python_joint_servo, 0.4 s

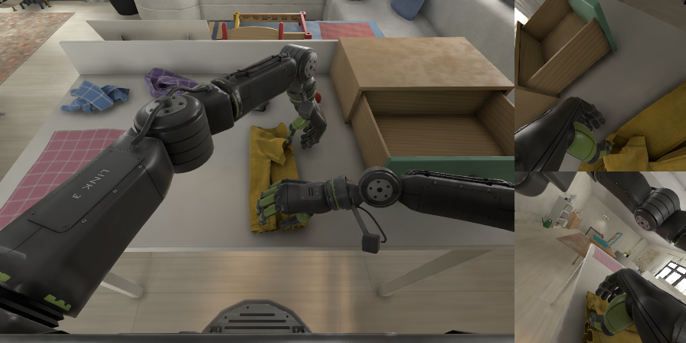R joints 62 57 -91 123 106 -23 -47, 319 -39 882, 0 42 -91, 8 90 42, 31, tips 15 24 124, 21 70 125, 4 70 126, -12 70 122, -27 72 110. L joints 82 -16 -86 29 91 -73 -45, 549 -113 889, 0 35 -94, -4 94 35, 31, tips 15 -24 125, 21 -70 126, 4 -69 126, -12 -70 121, -28 -72 109. Torso joints 416. Base. Head 0 54. Camera 96 -3 1375, 59 0 -81, 0 -100 0
right.servo_j([1.077, 0.997, -1.591, 2.154, 1.849, -0.403, -0.821])
right.gripper.move(0.031)
right.move_thumb(0.015, 0.024, 0.124)
right.move_index(0.021, 0.070, 0.125)
right.move_middle(0.004, 0.070, 0.126)
right.move_ring(-0.012, 0.070, 0.122)
right.move_little(-0.027, 0.072, 0.110)
left.servo_j([1.425, -0.278, -1.496, 0.511, 1.593, -1.279, -0.784])
left.gripper.move(0.031)
left.move_thumb(0.015, -0.024, 0.125)
left.move_index(0.021, -0.070, 0.126)
left.move_middle(0.004, -0.069, 0.126)
left.move_ring(-0.012, -0.070, 0.121)
left.move_little(-0.028, -0.072, 0.109)
torso.move(0.416)
base.move(0.000, 0.000, 0.000)
head.move(0.000, 0.942)

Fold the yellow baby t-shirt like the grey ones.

right.servo_j([1.191, 1.010, -1.660, 2.202, 1.773, -0.396, -0.675])
right.move_thumb(0.015, 0.023, 0.125)
right.move_index(0.021, 0.070, 0.126)
right.move_middle(0.004, 0.070, 0.125)
left.servo_j([1.443, -0.223, -1.473, 0.604, 1.605, -1.280, -0.749])
left.gripper.move(0.030)
left.move_middle(0.004, -0.069, 0.125)
torso.move(0.415)
